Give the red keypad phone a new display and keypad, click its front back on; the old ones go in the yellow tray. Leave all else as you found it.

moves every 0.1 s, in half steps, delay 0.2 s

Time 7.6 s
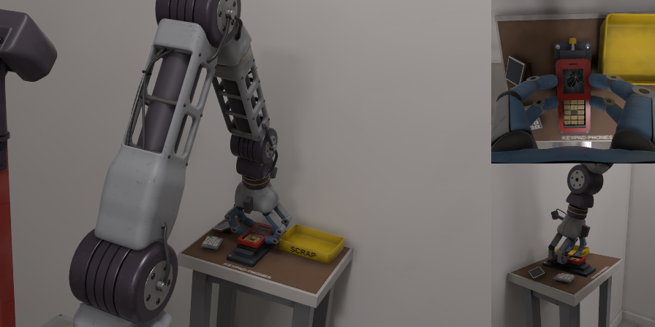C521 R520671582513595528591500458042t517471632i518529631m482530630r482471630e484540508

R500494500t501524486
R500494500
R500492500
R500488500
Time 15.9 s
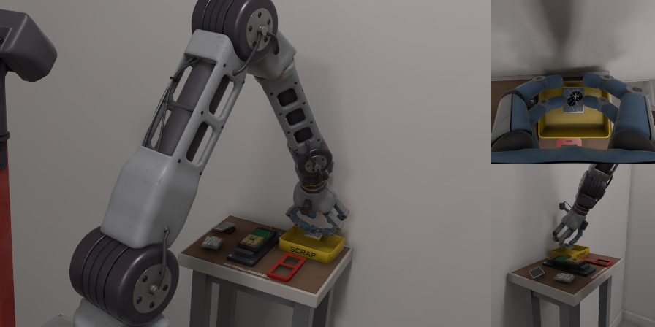C521 R555669591523586546589501455026t518479631i518521631m482523631r482478631e499546511

R500520500t500498500i500502500m500496497r500504497
R500512500t500494500i500506500m500500498r500500497
Rt500493500i500507500m500503498r500497497
Rm500504499r500496498
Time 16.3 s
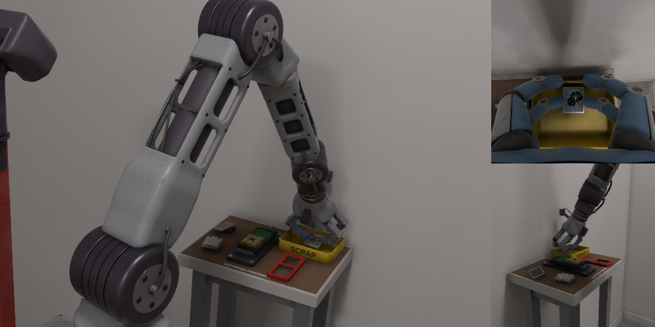C521 R555673591523586546589501455030t518477631i518523631m482523630r482477630e501548513

Rm500505500r500495500
Rt500499500m500504501r500496502
hold
Rm500501501
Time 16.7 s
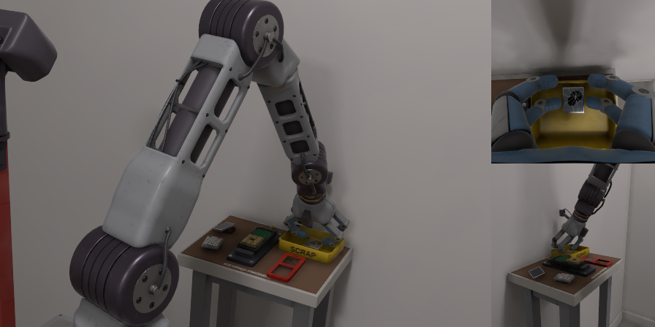C521 R555673591523586546589501455040t518472631i518528631m482527629r482473629e501548513

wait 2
R500492500
R500482500t500502500i500498500m500499500r500502500
R494470499t500503499i500497499m500498499r500503499
R486466496498500501500t500505498i500493497m500494498r500506498
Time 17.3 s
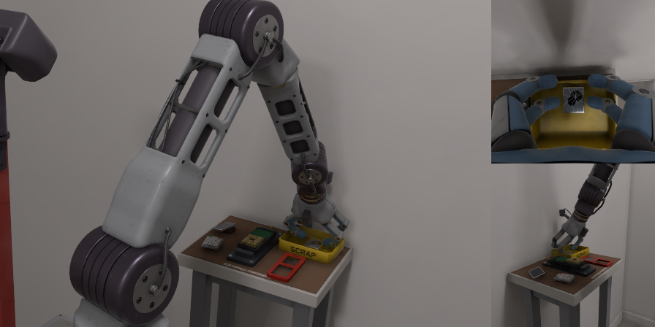C521 R555672591523586546589501455041t518472631i518528631m482528630r482472630e500547512

R459468485494498502500t500499500i500499500m500500501r500501500
R430478475491498505500t500501500i500497500m500497500r500503500
R410486471488498505500t500498501i500503501m500502501r500498501
R406496469488498505500i500502501r500498501
